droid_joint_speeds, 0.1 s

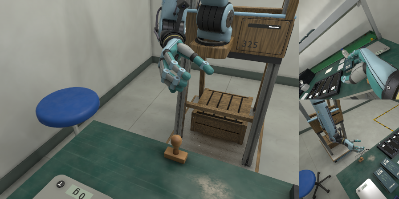R joints 12 22 3 141 -40 -68 85, 776 23 222, 41 87 -26, 91 -40 12, 66, tips 15 9 125, 21 89 126, 4 91 125, -12 90 122, -28 93 108. Torso joints 510. Camera 1212 136 447, -73 -40 -55, -45 89 -4

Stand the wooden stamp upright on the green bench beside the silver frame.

[-0.36, -0.06, 0.05, 0.06, 1.14, 0.40, -0.32, 0.28, 0.003, -0.018, 0.003, 0.000, 0.000, 0.000, 0.000, 0.000, 0.000, 0.000, 0.000, 0.000, 0.000, 0.000, 0.000, 0.000]
